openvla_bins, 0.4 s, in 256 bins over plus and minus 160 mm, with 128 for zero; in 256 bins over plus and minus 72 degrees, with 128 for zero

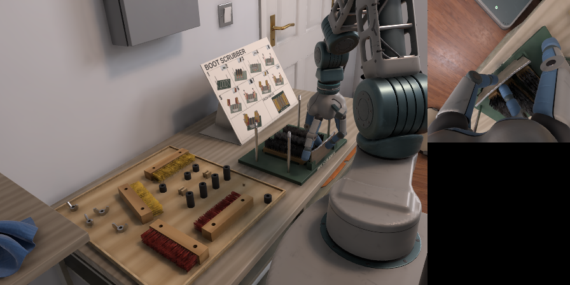R 324 -1 1039, 8 88 48, -75 -26 60, 10, tips 0 -14 157, 111 0 148, 0 15 157, -111 0 148. Base. Camera 584, -8 -88 -47

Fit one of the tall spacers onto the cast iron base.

126 110 118 128 128 128 18 128 127 128 135 128 123 128 128 128 122 128 123 128 128 128
